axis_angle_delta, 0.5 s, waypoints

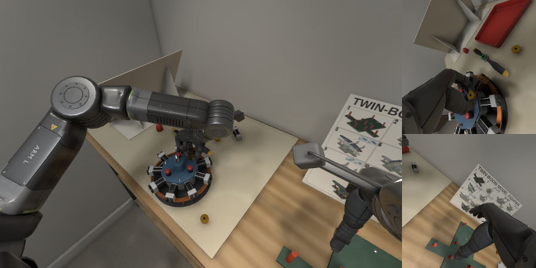R 527 -233 1074, 0 0 -100, 100 0 0, 96, tips 15 -12 123, 21 106 124, 4 106 125, -13 107 122, -28 104 102. L 530 159 939, -23 3 -97, -16 -99 1, 17, tips 14 -29 124, 24 -61 126, 6 -62 125, -10 -42 56, -22 -42 51. Base. Camera 282 -156 1398, 51 53 -68, 67 -74 -8

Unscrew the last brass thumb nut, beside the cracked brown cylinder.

right position: 0.0 0.1 0.0
left position: 0.0 0.0 0.0; rotation: 0.02 0.05 1.00 12.6; gripper: 2.3; thumb: 0.0 0.4 0.0; index: 0.0 -0.3 0.0; middle: 0.0 -0.2 0.0; ring: 0.0 0.1 0.0; little: 0.1 0.1 0.0
base: 0.0 0.0 0.0
